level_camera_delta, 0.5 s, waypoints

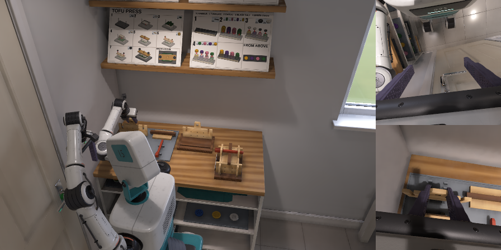R -371 1118 1638, 9 82 56, 99 0 -17, 40. L -450 927 992, 0 100 0, -24 0 -97, 128. Base. Camera 1242, -1 58 82, 100 1 0

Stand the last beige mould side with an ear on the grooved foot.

R598471473500501500490 L500499500500500500500 B500500500
